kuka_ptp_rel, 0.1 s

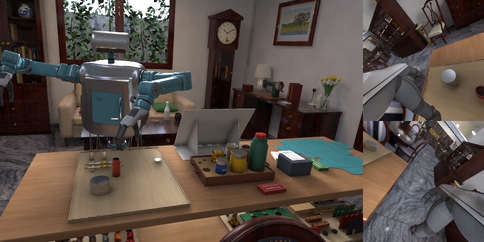R joints 130 81 -107 118 85 -68 29, 468 -360 1093, 0 0 -100, 98 17 0, 67, tips 16 6 124, 24 87 125, 7 88 126. L joints 110 52 -104 77 95 -51 6, 631 325 1026, -1 0 -100, -94 33 1, 88, tips 15 5 125, 23 -99 126, 7 -98 125. Torso joints 297. Base. Camera 1508 661 1391, -95 -15 -28, -17 98 6

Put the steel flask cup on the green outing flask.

R: PTP_REL {A1 0.02, A2 0.05, A3 0.01, A4 0.04, A5 0.00, A6 -0.02, A7 0.00}
R: GRIP(67.1)
L: PTP_REL {A1 -1.55, A2 -3.70, A3 -0.77, A4 -1.50, A5 -3.81, A6 1.44, A7 6.99}
L: GRIP(88.1)
